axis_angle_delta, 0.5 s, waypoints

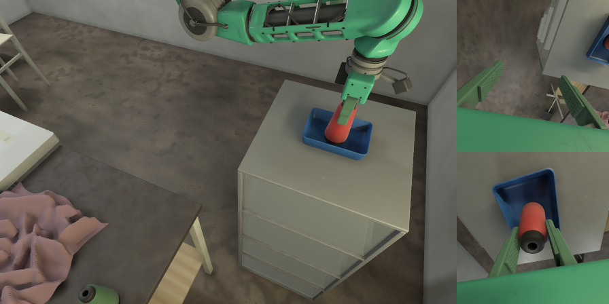R 435 -266 262, 0 0 -100, 0 -100 0, 43. L 330 -5 377, 0 0 -100, 0 -100 0, 104. Camera 392 -799 728, -28 54 -79, 91 42 -3

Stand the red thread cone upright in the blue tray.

right position: 0.0 0.0 -0.2; rotation: -0.59 -0.80 -0.04 0.1; gripper: 8.3
left position: 0.0 0.0 0.0
